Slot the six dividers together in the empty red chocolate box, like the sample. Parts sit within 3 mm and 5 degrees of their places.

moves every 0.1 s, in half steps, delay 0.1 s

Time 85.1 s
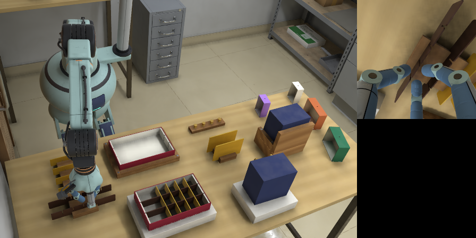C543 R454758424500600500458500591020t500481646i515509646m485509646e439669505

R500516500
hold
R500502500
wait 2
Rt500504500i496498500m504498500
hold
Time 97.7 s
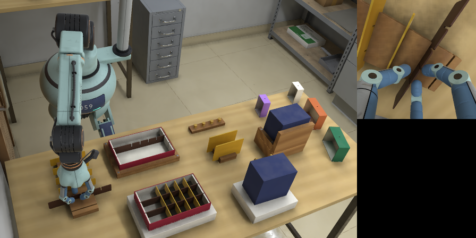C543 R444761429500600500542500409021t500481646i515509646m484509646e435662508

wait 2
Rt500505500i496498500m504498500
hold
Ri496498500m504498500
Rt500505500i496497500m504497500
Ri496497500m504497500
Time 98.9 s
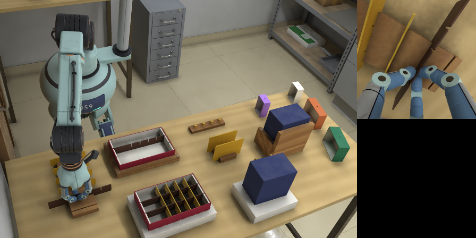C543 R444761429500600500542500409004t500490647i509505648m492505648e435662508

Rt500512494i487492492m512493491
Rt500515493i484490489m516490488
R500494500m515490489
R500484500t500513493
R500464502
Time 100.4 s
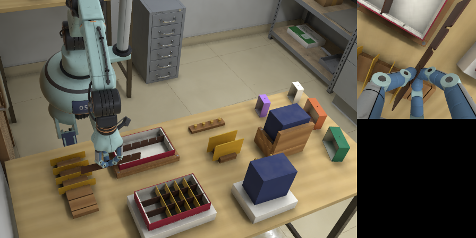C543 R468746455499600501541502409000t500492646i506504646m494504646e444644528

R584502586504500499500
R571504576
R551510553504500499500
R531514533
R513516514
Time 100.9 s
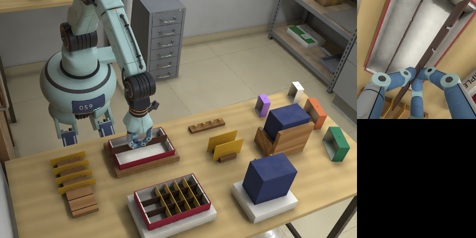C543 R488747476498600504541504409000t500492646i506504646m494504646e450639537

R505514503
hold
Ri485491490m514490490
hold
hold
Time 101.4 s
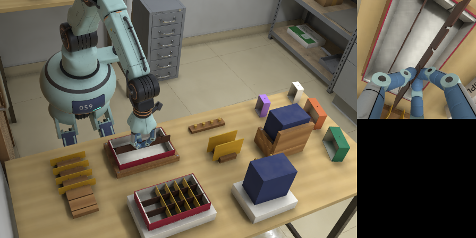C543 R490749478498600504541505409000t500492646i506505646m494504646e451640537

R498500500500498498500
R498504500501498494500
R498506498500498492500
R500508498
R500506500
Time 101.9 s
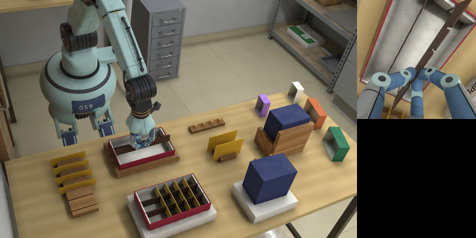C543 R490750478502600505543503410000t500492646i506505646m494504646e450639537

R500506502
R498506502
R496506501t499513493m513491491
Ri485490490m515490489
R498504498498500502500
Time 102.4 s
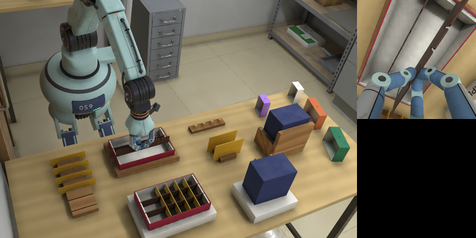C543 R490752478502600504543503410000t500492646i506505646m494505646e450639536

R498504498499500504500
R500500500500500500500
R498502498
R498502498500500500500
R498502500
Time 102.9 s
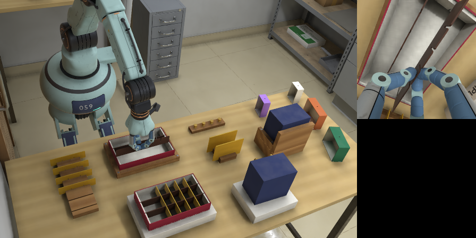C543 R490752478502600504543503410000t500492646i506504646m495504646e450639536

hold
hold
R500498500497500505500
R502494500496500509500
R502490500
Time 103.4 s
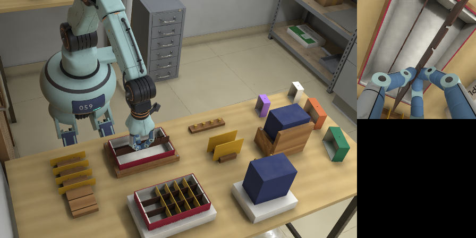C543 R490751478500600503543503410000t500492646i506504646m495504646e451639537

R502488500
R500492502
hold
R500500500
hold
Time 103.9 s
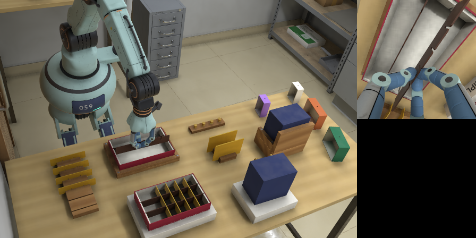C543 R490749478497600502543503410000t500492646i506504646m494504646e451639538

hold
R500504500505502495500
R502508498506502491500
R501508496504502491500
R500508498
R498508500
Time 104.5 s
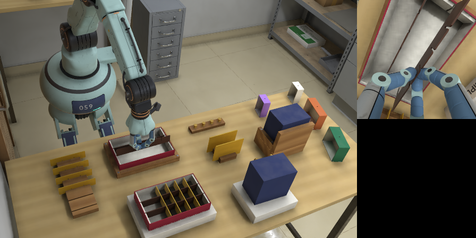C543 R490751478503600505542504409000t500492646i506504646m494504646e450640536

R498506502
R498504500
R498504498
R498504498498500502500
hold
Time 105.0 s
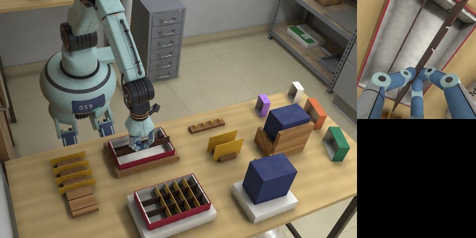C543 R490752478503600506542504409000t500492646i506504646m494504646e450640535

R500502498498500502500m514490490
R500504498498500502500
R500504500499500504500
R500504502
hold
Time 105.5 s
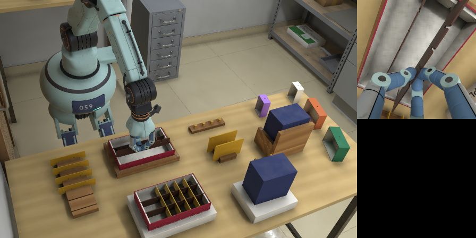C543 R490753478500600504541504409000t500492646i506504646m494504646e451640535

R500502500
hold
hold
hold
R500500500
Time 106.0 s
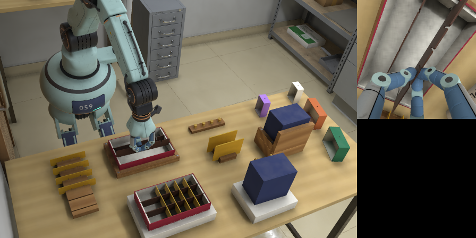C543 R490753478500600504541504409000t500492646i506504646m494504646e451641535

R502500500
hold
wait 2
R500502500
R500506500
R500510500
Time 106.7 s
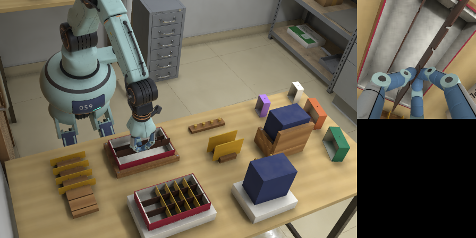C543 R490754478500600504541504409000t500492646i506504646m494504646e452641535

R500510500
R500510500
R500510500
R500510500
R500510500
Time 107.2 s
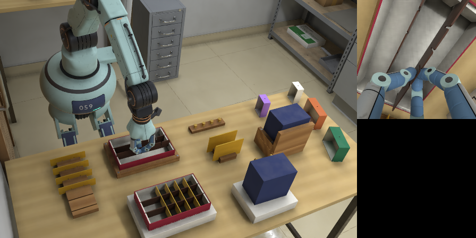C543 R490756478500600504541504409000t500492646i506504646m494504646e452642534

R500510500
R500508500
R500508500
R500510500
R500508500
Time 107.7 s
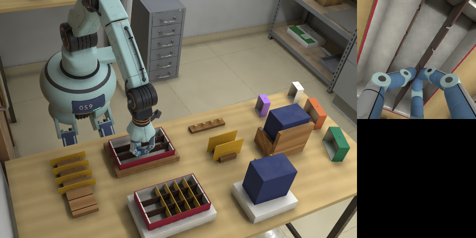C543 R490759478500600504541504409000t500492646i506504646m494504646e453643533

hold
R500500500
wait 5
Rt500508496i491494494m508494494
Rt500501499i498499499m502499499
Rt500498500i502501500m499501500
Rt500496500i503502500m497502500
Rt500493500i507503500m493504500
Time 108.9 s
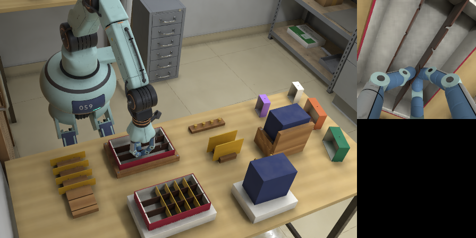C543 R490759478500600504541504409003t500490647i507506646m493506647e453643533

Rt500491500i508503500m492503500
Rt500494500
Rt500498500m496501500
hold
hold
R500496500
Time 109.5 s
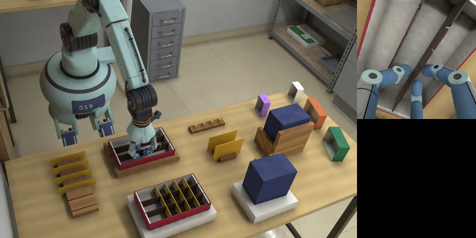C543 R490759478500600504541504409020t500481647i515509646m485509646e453643533

R500486500
R500472500
R498456498
R488452490
R467468476
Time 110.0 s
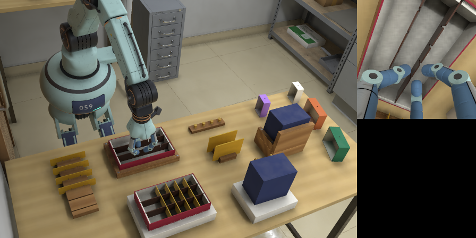C543 R490754478500600504541504409020t500482647i515509646m484509646e451641535

R445488458498500502500
R423496439
R409498428498498500500
R402498423496498501500
R400498421496500501500
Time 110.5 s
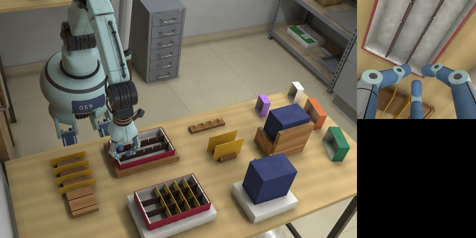C543 R473749465500600503542503409020t500482647i515509646m484509646e445641532

R402500425496500501500
R407502426
R419508436496500503500
R438514451
R464516472
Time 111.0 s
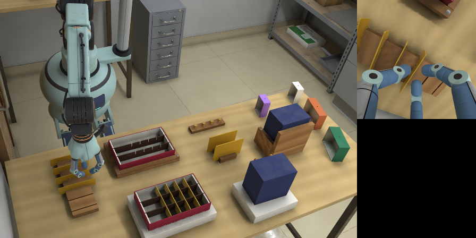C543 R448749444499600501542501409020t500482647i515509646m484509646e436647521

R483514487498500500500
R495508495
R500502500
hold
hold
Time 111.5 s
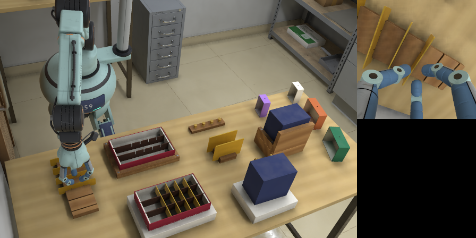C543 R442752440499600500542500409020t500482647i515509646m484509646e434650518

R502512500
R502526500
R502532500
R500530500
R500522500
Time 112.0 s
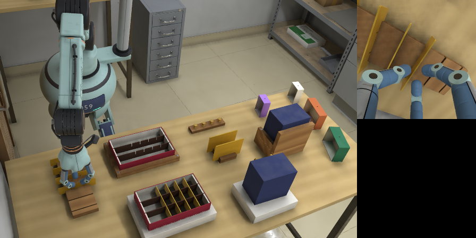C543 R443757440499600500542500409020t500482647i515509646m484509646e435652516

R500514500
R500506500
hold
hold
Rt500505500i497498500m504498500
hold
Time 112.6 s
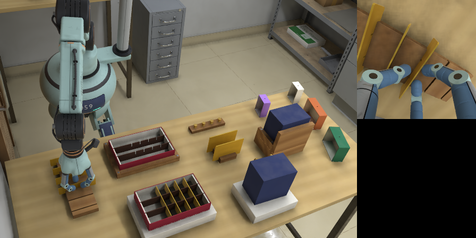C543 R443760440499600500542500409020t500482647i515509646m484509646e435653515

Rt500505500i496498500m504498500
Rt500505500i496498500m504497500
Rt500505500i496498500m504497500
Rt500505500i496498500m504497500
Rt500501500i496497500m505497500
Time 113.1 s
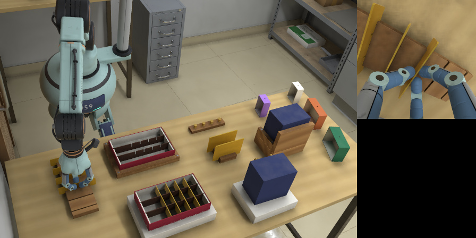C543 R443760440499600500542500409007t500489647i511506646m490506647e435653515

Ri496497500m500500499
R500502500t500500499i495497500
Rt500504498i497498498m504497498
Rt500509496i492495494m511493495
Rt500513494i487491490m516490491
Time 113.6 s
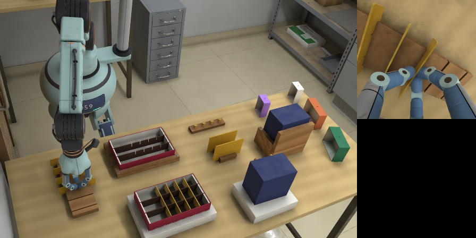C543 R443760440499600500542500409003t500489647i506505647m491505646e435653515

R500494500t500514492i485490488m517490489
R500484500m515490490
R500464500i486490490
R500438502t500513493
R507432507500494500500
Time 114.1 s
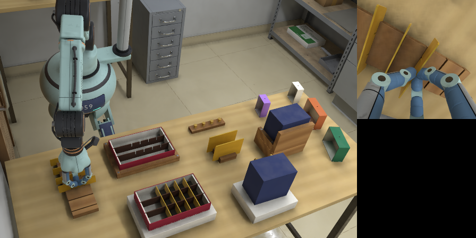C543 R443756440499600500542500409000t500491646i506504646m494504646e435652517

R517446517500482500500
R532468530502466500500
R547488546502450502500
R560496558502438502500
R565500563502430502500
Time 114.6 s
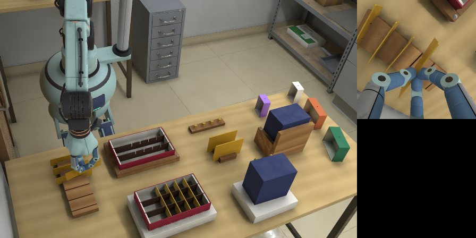C543 R450744447499600500563500422000t500491646i506504646m494504646e437644525

R568502567502426502500
R570502568500426502500
R568500567500428502500m515490489
R568500567502428502500
R565500565502430502500
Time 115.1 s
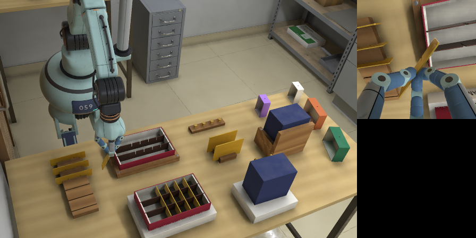C543 R468744465497600499598502480000t500491646i506504646m494504646e442637535

R563500561500432502500
R555504555500440502500
R540510539500458500500t501513493i487490491
R525516524502474500500
R510516510502488500500
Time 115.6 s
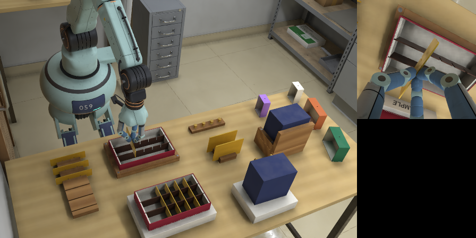C543 R484745480496600498593504537000t500491646i506504646m494504646e447634543

R502512502i485491490
R500506500
hold
hold
R500500498
R500504498502500502500
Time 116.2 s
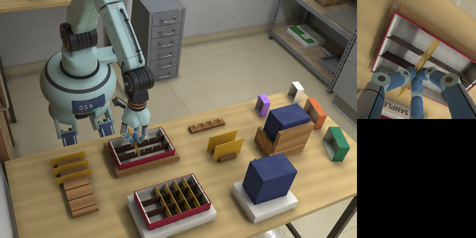C543 R485748482497600498591504542000t500491646i506504646m494504646e448635542

R500510498505500503500
R502510498
R502510500
R502508498
hold
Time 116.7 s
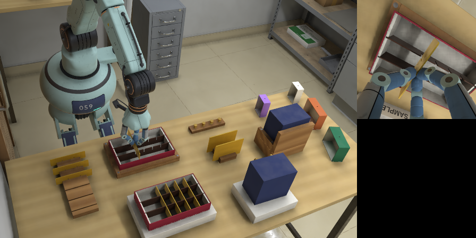C543 R485750481495600500591504542000t500491646i506504646m494504646e449636540

R500504498498500498500
R498506502493500497500
R498508502493500497500
R500510502496500499500
R500510502
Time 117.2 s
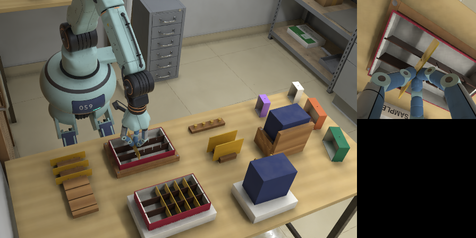C543 R485752481497600497591504542000t500491646i506504646m494504646e449636541

R500510502
R498510500
R500508500
R500508500
R500508500
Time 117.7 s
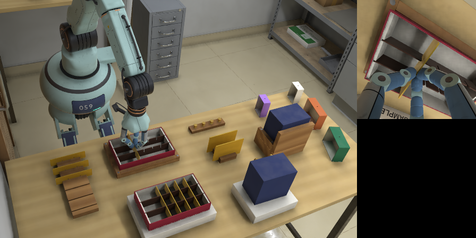C543 R485754481497600496591504542000t500491646i506504646m494504646e449637540

R500510500
R500508500
R500504500
hold
hold
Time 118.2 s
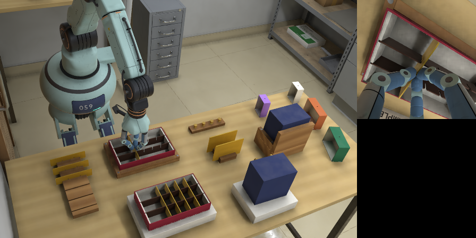C543 R485756481497600496591504542000t500491646i506504646m494504646e450637539

Rt500507497i492495495m508495495
Rt500499500i499500500m501500500
Rt500498500i502501500m498501500
Rt500496500i504502500m497502500
Rm497502499
hold
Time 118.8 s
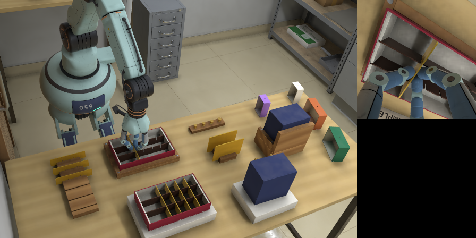C543 R485756481497600496591504542006t500488647i508506646m492506646e450637539

Ri502501500m497501500
Ri502501500
R500496500t500499500m498500501
R500486500
R498474498500502500500
R491466494500508500500i501500500
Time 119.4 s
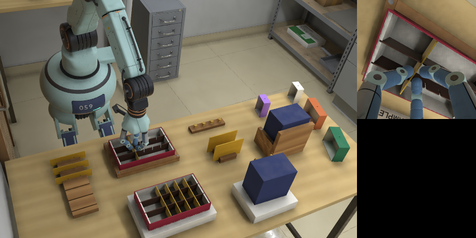C543 R485755481497600496591504542012t500486647i511508646m488507646e449637540

R477470486500520498500
R460484473500538498500
R444496462502554500500
R434500454502564500500
R427500449500570498500
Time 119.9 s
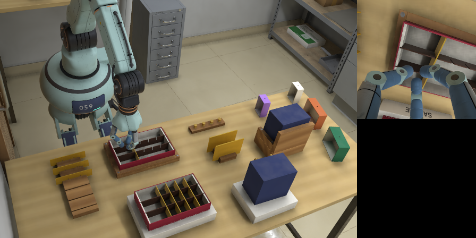C543 R476749476497600498599504515012t500486647i512508646m488507647e445636540

R423500449500572498500
R425500449502572498500
R425500449500572498500
R427500451500572498500
R427500451498572498500
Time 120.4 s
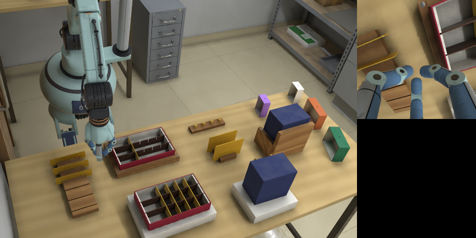C543 R456749462498600500586502449012t500486647i512508646m488507647e439639532

R430504454498566498500
R440510461500556498500
R458514471500540500500
R479516484498522500500
R491512494498510500500
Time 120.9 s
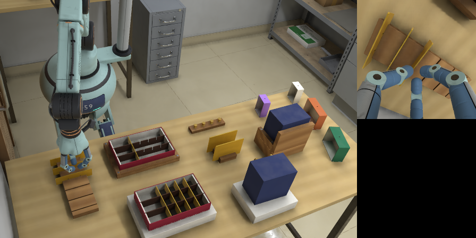C543 R439751451500600501546501411012t500486647i512508646m488507647e433643525

hold
hold
hold
R502508500t500496500i504502500m496502500
R502514500
R502520500
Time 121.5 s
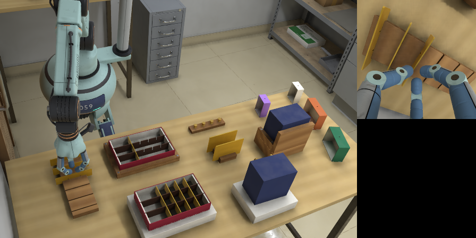C543 R438753450500600500542500409014t500485647i513508646m488507647e433644524

R500522500
R500524500
R500522500
R500516500
R500510500
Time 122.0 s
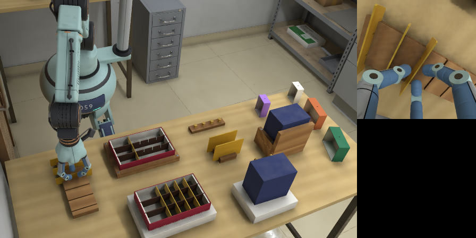C543 R438759450500600500542500409021t500482647i516510646m484509647e433646521

hold
hold
hold
Rt500506500i496498500m504498500
hold
Rt500506500i496498500m505497500
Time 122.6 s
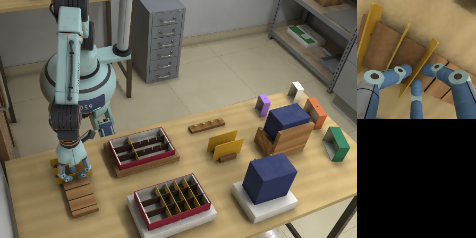C543 R438760450500600500542500409017t500485647i515509646m486508647e433647521

Rt500506500i496497500m505497500
Rt500506500i496497500m505497500
Rt500506500i496497500m505497500
Rt500500499i496497500m500500499
Ri495497500
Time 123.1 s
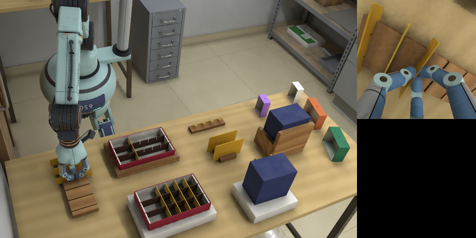C543 R438760450500600500542500409005t500491648i510506647m491506648e433647521

Ri494496499
Rt500507497i496497497m506496497
Rt500513495i492494493m512492494
Rt500516492i487491489m517490490
R500494500t500515492i486490489
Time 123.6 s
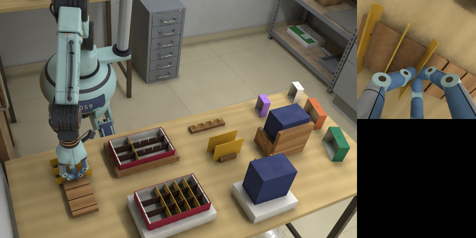C543 R438760450500600500542500409001t500492647i507505646m493505646e433647521

R500486500m513490491
R500464500t500514493i487489490
R502438502m513489491
R509432506500494500500i486490490m514490490
R521446514500482500500
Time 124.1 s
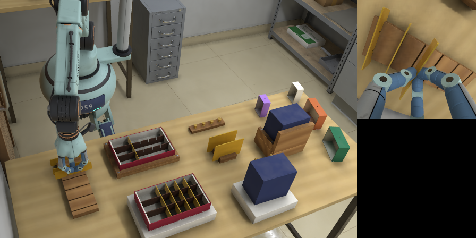C543 R439750450500600499542500409000t500492647i506505646m494505645e433644524

R539466525502466500500
R560486539502450502500
R576498549500436502500
R583500553500430502500
R586500557502428502500
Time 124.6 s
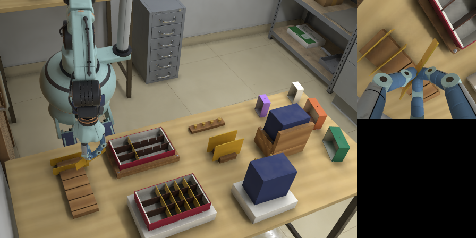C543 R454744460499600500577501437000t500492647i506505646m495505645e437638532

R588502557502428502500
R588502555502428502500
R586500555502428502500
R584500555500428502500
R581500554500430500500
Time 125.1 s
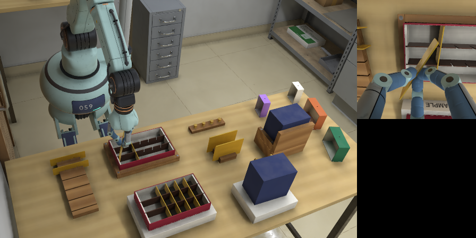C543 R478744475497600500600503501000t500492647i506505646m495505645e444635540

R568504546500442500500
R551510533500458500500
R532514518500474500500
R514516510502488500500
R503512504
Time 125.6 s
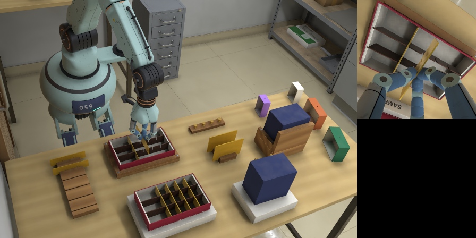C543 R492747484496600498591504542000t500492647i506505646m495505645e450635543

R500506500
hold
hold
R500502500498500500500
R500506500492502501500
R500508500488504500500
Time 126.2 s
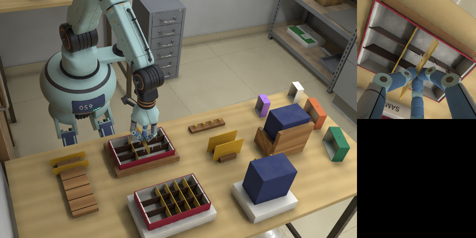C543 R492748485496600498591504542000t500492647i506505646m495505645e450636543

R498508500492504500500
R498508500496502501500
R498508502
hold
R500504502504500501500
